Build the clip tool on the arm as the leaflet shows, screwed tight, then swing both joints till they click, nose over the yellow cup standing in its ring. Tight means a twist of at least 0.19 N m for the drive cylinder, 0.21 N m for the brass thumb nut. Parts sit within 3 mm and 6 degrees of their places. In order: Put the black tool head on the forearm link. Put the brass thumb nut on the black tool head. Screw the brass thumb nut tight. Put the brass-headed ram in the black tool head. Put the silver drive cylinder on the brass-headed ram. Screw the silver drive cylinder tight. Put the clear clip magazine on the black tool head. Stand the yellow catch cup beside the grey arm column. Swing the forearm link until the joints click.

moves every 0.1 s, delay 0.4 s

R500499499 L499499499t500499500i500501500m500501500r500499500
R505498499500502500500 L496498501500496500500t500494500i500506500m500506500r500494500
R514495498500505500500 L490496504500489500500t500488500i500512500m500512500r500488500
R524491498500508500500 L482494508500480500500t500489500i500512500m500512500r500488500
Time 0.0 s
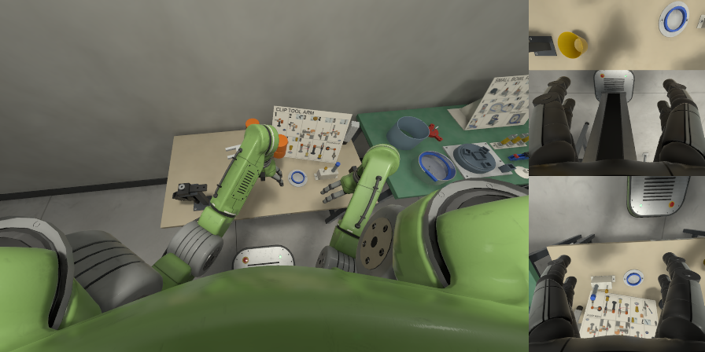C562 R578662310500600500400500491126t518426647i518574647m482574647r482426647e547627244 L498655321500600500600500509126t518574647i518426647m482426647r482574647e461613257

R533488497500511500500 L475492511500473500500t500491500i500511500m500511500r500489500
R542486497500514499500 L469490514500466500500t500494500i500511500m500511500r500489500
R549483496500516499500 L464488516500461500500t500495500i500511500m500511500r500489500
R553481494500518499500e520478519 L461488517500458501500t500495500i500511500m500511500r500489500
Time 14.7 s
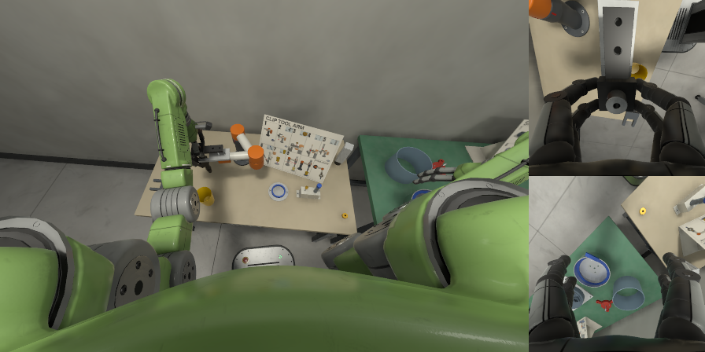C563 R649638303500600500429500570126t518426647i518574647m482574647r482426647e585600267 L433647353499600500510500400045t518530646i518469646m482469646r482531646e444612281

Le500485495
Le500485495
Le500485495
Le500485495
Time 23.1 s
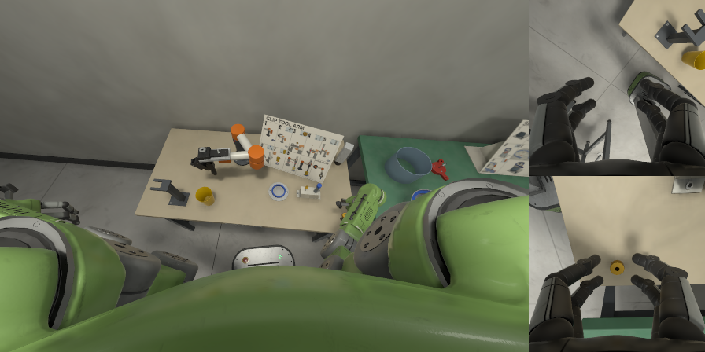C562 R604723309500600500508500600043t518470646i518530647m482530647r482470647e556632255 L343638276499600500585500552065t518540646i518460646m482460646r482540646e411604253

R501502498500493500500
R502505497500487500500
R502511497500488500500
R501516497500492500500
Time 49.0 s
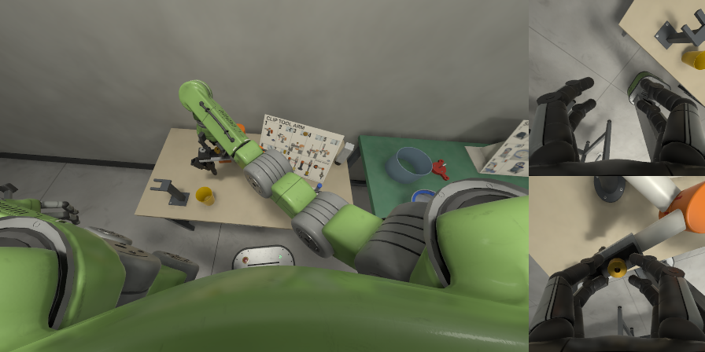C563 R452650355500600500591500458035t518475647i518526647m482526647r482475646e504598299 L343638275499600500585500552065t518540646i518460646m482460646r482540646e412604252

R502505499t500506500i500495500m500495500r500504500
R502504499t500506500i500495500m500495500r500505500
Rt500506500i500495500m500495500r500505500
Rt500506500i500495500m500495500r500505500
Rt500506500i500495500m500495500r500505500
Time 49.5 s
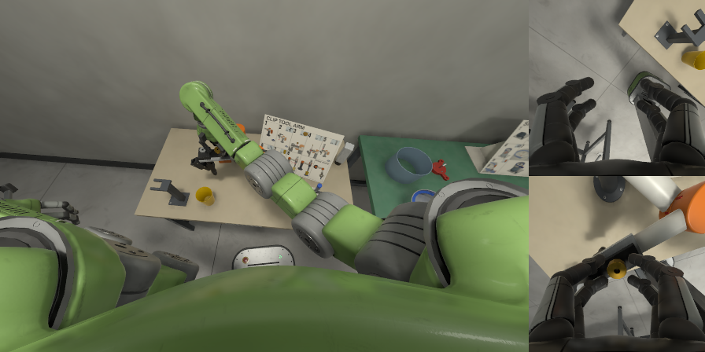C563 R452650355499600500591500458029t518478647i518523647m482523647r482477647e504599298 L343638275499600500585500552065t518540646i518460646m482460646r482540646e412604252

Rt500505500i500495500m500495500r500505500
Ri500495500m500495500r500505500
R502499498500503500500t500502499i500499499m500499499r500501499
R502500498500516500500t500505498i500495498m500495498r500505498
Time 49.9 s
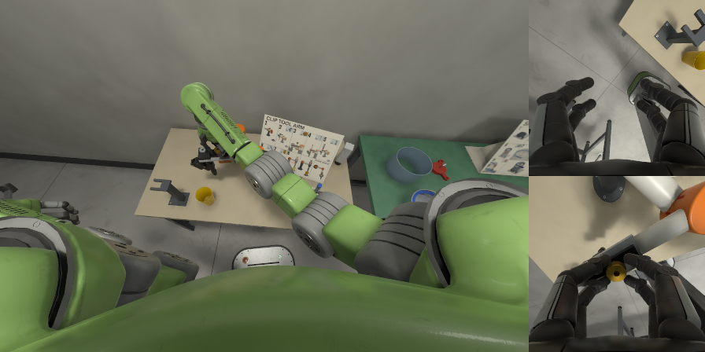C563 R452652355499600499591500458016t518485647i518517647m482517647r482483647e504599298 L343638275499600500585500552065t518540646i518460646m482460646r482540646e412604252

R502500499500531500500t500507497i500493497m500492497r500507497
R501499499500545500500t500507497i500493497m500492497r500507497
R501498499500553500500t500508497i500491497m500491497r500509497
R501498499500555500500i500491497m500491496r500508497
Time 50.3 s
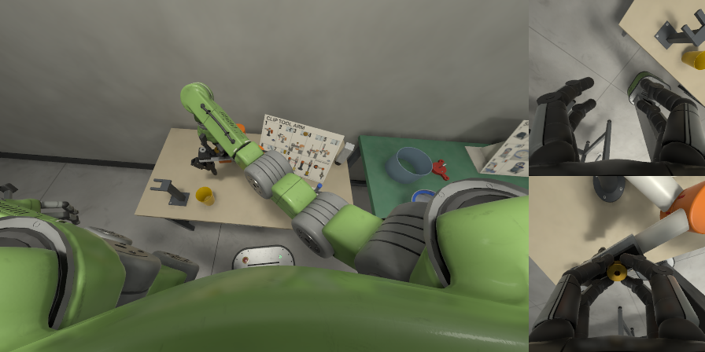C563 R452651355500600499590500457008t518489647i518512647m482513647r482488647e505599298 L343638275499600500585500552065t518540646i518460646m482460646r482540646e412604252

R502498498500556500500t500507497i500491496m500491496r500509496
R502498498500556500500i500491496m500491496
R501498499500556500500t499505498i500492497m500492497r500507497e499493501
R501498499500556500500t499504498i500495498m500494498r500505498
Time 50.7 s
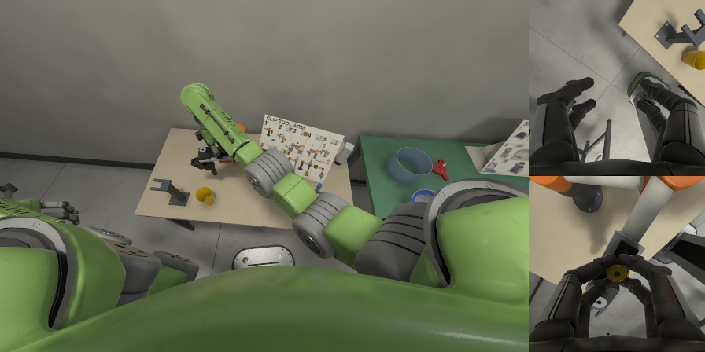C563 R452652355500600500551500414000t519493645i518508645m482508645r482493644e505597298 L343638275499600500585500552065t518540646i518460646m482460646r482540646e412604252

R501498499500556500500t499503499i500496499m500496499r500504499
R501498499500556500500t499502499i500497499m500497499r500503499e498493501
R501499499500557500500t499501499i500498499m500498499r500502499e499497501
R501499499500556500500i500499500m500499500r500501500e499499501
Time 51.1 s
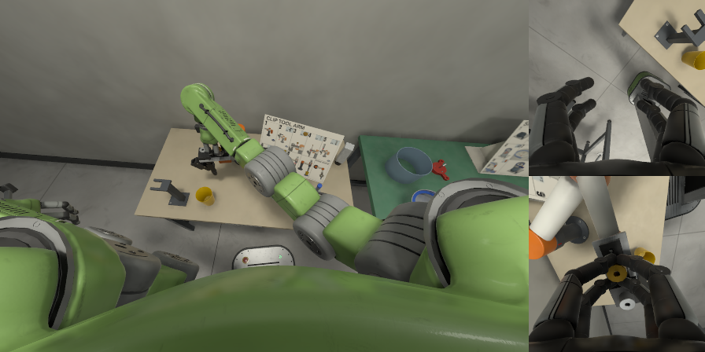C563 R452652355500600500473500404000t519494645i518507645m482507645r482493645e505594297 L343638275499600500585500552065t518540646i518460646m482460646r482540646e412604252

R502499499499556500500t499500500i500499500m500499500r500499500e499498502
R502499499499556500500t500501500r500501500e499499502
R502499499500557500500e499499501
R502499498500557500500r500501500
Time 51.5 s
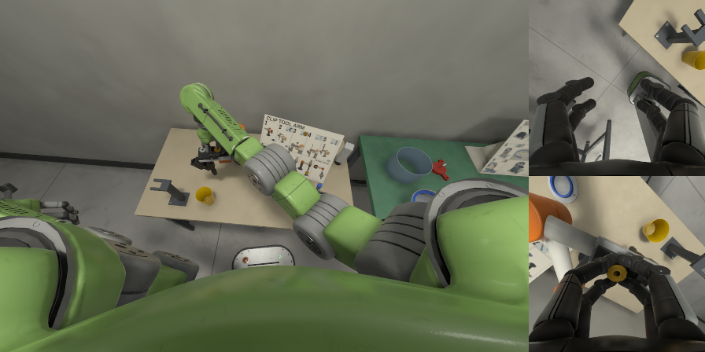C563 R452652355500600500411500454000t519493646i518508645m482508645r482493645e505591298 L343638275499600500585500552065t518540646i518460646m482460646r482540646e412604252

R502499498500556500500t499501500i500501500m500500499r500500499e499499501
R502499498500556500500t499500500m500501500r500499500e499500501
R501499499500556500500e499501501
R501499499500556500500t500499500i500501500e499499501
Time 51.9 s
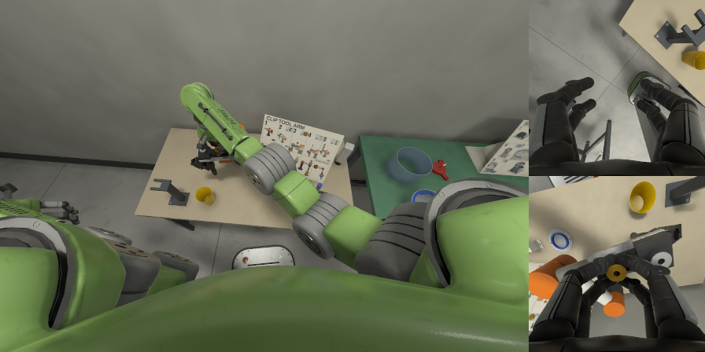C563 R452652355500600500406500533000t519492646i518508646m482508646r482492645e505591298 L343638275499600500585500552065t518540646i518460646m482460646r482540646e412604252

R502499499500556500500e499500501
R502499499500557500500t500500499i500499500m500499500e499499501
R501499499500556500500t500502499m500498499r500501499e499500501
R501499499500556500500t499503499i500497499m500496499r500503499e499499501
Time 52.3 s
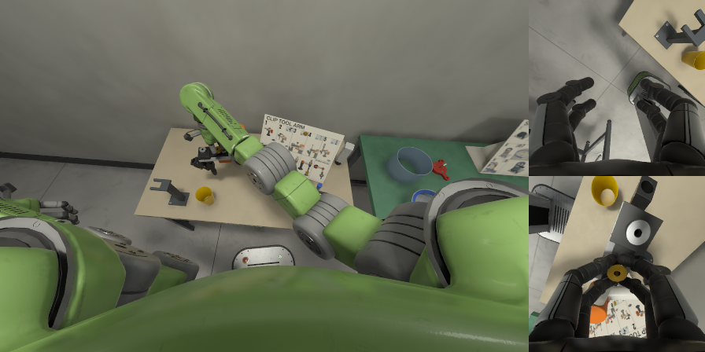C563 R452651355500600500460500592000t519492646i518508646m482509646r482492645e505590298 L343637275499600500585500552065t518540646i518460646m482460646r482540646e412603252

R501499498500556500500t499504498i500495498m500494498r500505498e499500500
R502499498500556500500t500504498r500506498
R502499499500554500500m500495498r500504499e499497501 Le499499501
R501499499500544500500t500503499i500496498m500496498
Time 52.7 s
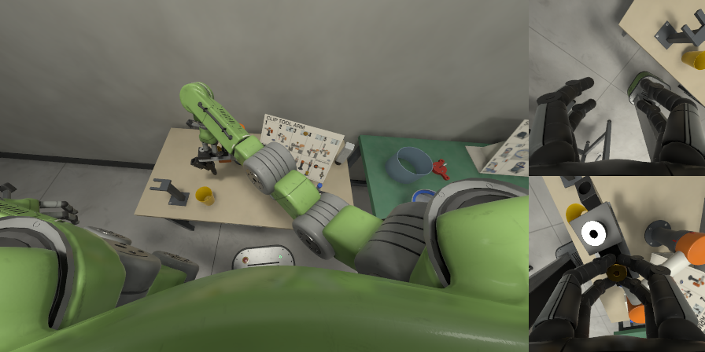C563 R452651355500600500539500592000t519492646i518508646m482509646r482492645e505590298 L343637275499600500585500552065t518540646i518460646m482460646r482540646e412603252

R501499498500533500500i500497499
R501499498500526500500t499502499i500498499m500498499r500502499e499488501
R501499499500516500500e499486501
Ri500498499
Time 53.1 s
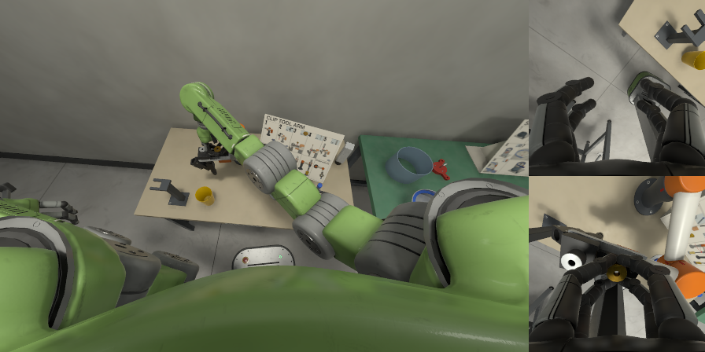C563 R453651355500600499593500536000t519493645i518507645m482508645r482493645e505589298 L343637275499600500585500552065t518540646i518460646m482460646r482540646e412603252

hold
hold
hold
Rt500499500i500501500m500501500r500499500
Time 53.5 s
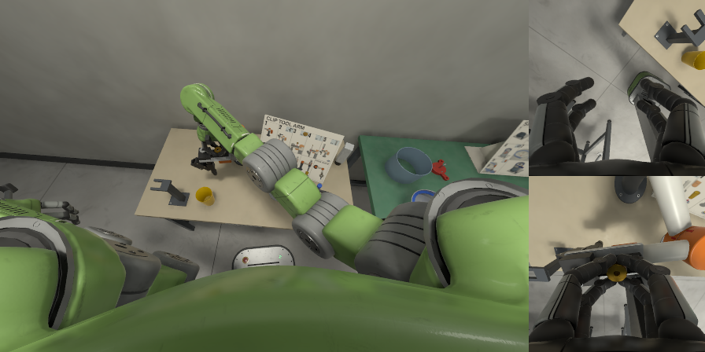C563 R452653355500600499600500498000t519493646i518508645m482508645r482493645e505587298 L343639275500600500585500553065t518540646i518460646m482460646r482540646e412604252

Rt500493501i500506501m500506501r500493501
Rt500489501i500511501m500510501r500489501
Rt500489501i500511501m500510501r500488501
Ri500509501r500491501
Rt500498500i500503500r500496500
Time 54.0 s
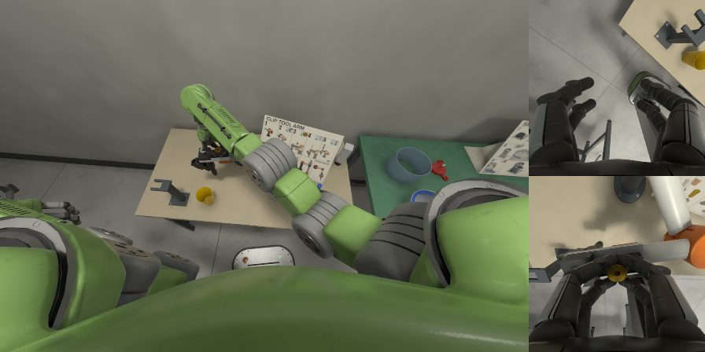C563 R452653355500600499600500497001t519492646i518508645m482509646r482492645e505587298 L343639275499600500585500552065t518540646i518460646m482460646r482540646e412604252

R502499498m500501500r500499500
hold
hold
R502497499
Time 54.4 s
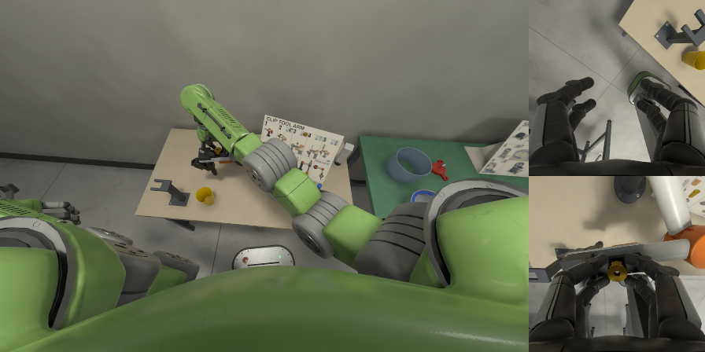C563 R452653355500600500600500497023t519480647i518520647m482519647r482480646e505587298 L343639275499600500585500552065t518540646i518460646m482460646r482540646e412604252

R501494499
R501490499500499500500e499490501
R501489499500486500500e499500501
R502491499500470500500
R502495498500457500500
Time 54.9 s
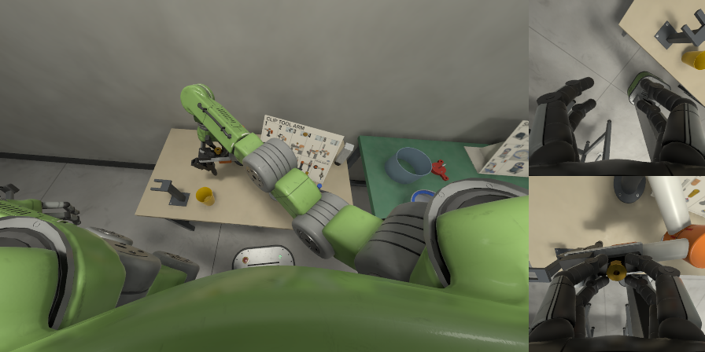C563 R452652355500600500600500497023t519480647i518520646m482520647r482480646e505587298 L343639275499600500585500552065t518540646i518460646m482460646r482540646e412604252

R501496499500449501500
R502500498500446500500
R502500499501445500500
R501499499500444500500
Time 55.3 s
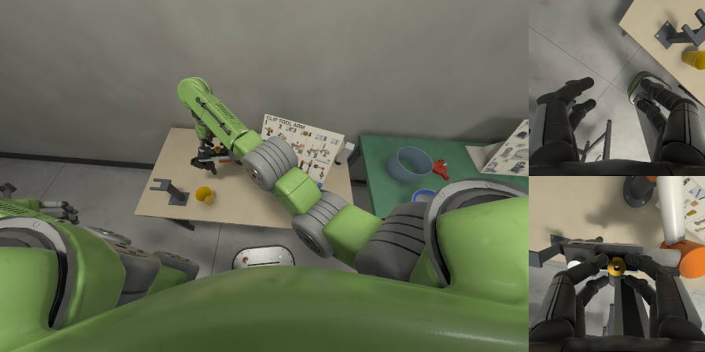C563 R453647355500600500597500526023t519480647i518520646m482520647r482480646e505585298 L343637275499600500585500552065t518540646i518460646m482460646r482540646e412603252

R501500498500444500500
R501499499500445501500
R502499499500445501500
R502499499500444500500
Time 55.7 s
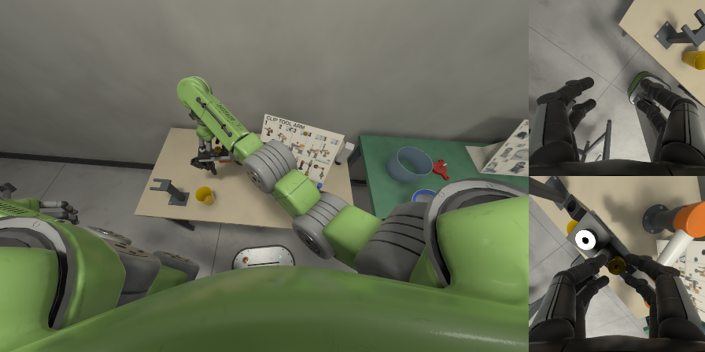C563 R452647355500600500550500587023t519480647i518520646m482520647r482480646e505588298 L343637275499600500585500552065t518540646i518460646m482460646r482540646e412603252

R502500499500444500500
R501499499500445500500
R501499499500445500500
R501499498501444500500
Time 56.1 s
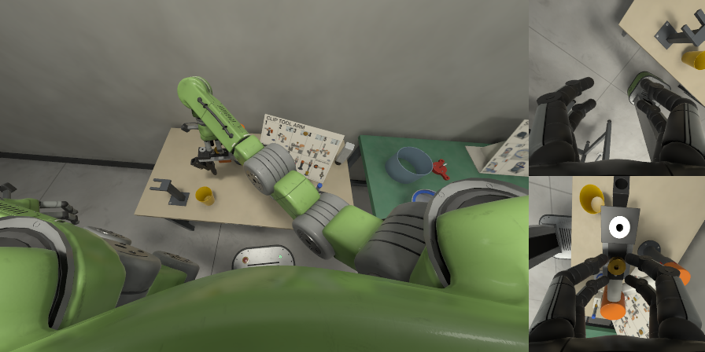C563 R453647355500600500472500596023t519480647i518520646m482520647r482480646e505592298 L343637275499600500585500552065t518540646i518460646m482460646r482540646e412603252

R501499498500444501500
R502499498500445500500
R502499499500445500500
R501500499500444500500
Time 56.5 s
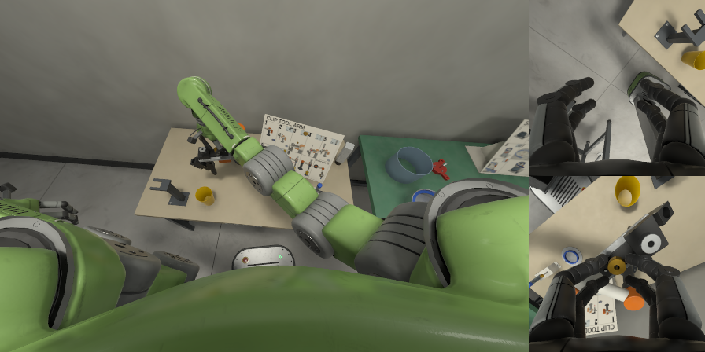C563 R452647355500600500411500546023t519480647i518520646m482520647r482480646e504594298 L343637275499600500585500552065t518540646i518460646m482460646r482540646e412603252

R501499499500444500500
R502499499500445500500
R501499499500445501500
R502499499500444501500
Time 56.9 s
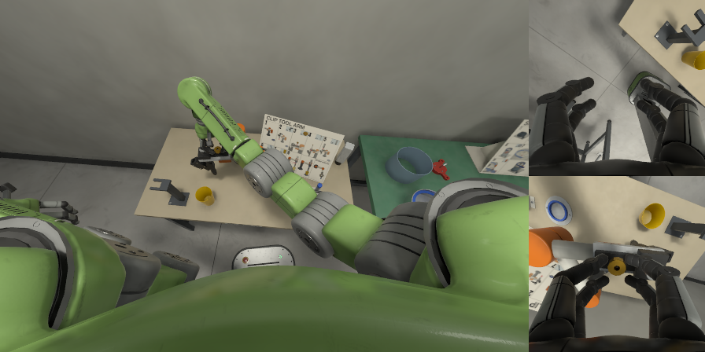C563 R452647355500600500405500468023t519480647i518520646m482520647r482480646e504597299 L343637275499600500585500552065t518540646i518460646m482460646r482540646e412603252

R502499498501445500500
R502499498501445500500
R501499499500445500500
R501499499500444500500
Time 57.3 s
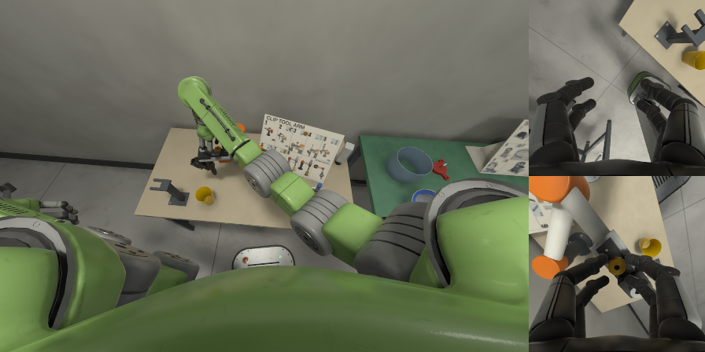C563 R452647355500600499458499409023t519480647i518520646m482520647r482480646e504599299 L343637275499600500585500552065t518540646i518460646m482460646r482540646e412603252

R501499499500444501500
R502499498500445501500
R502499499501446500500
R501499499501451500500
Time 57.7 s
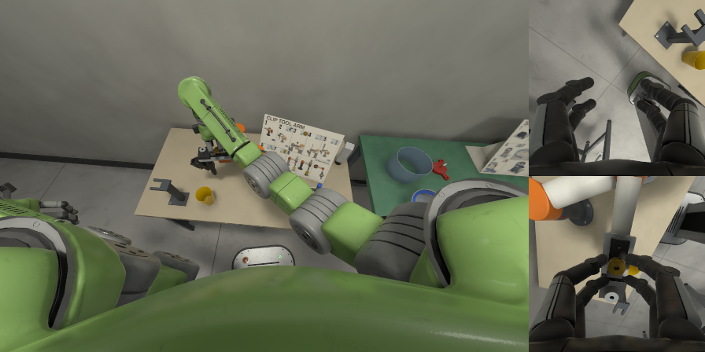C563 R452647355500600499537499407023t519480647i518520646m482520647r482480646e503602299 L343637275499600500585500552065t518540646i518460646m482460646r482540646e412603252

R501499498500458500500
R502499498500474500500
R502499499
hold
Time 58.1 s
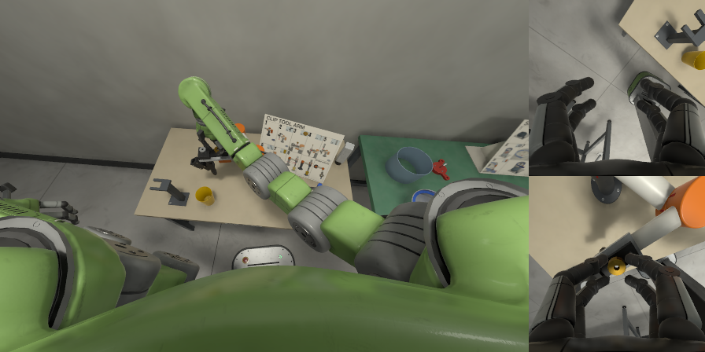C563 R452647355500600500592500461023t519480647i518520646m482520647r482480646e503603300 L343637275499600500585500552065t518540646i518460646m482460646r482540646e412603252

hold
R501505498t500502500i500498500m500498500r500501500
R501510498t500505500i500496500m500495500r500504500
R501510498i500496500
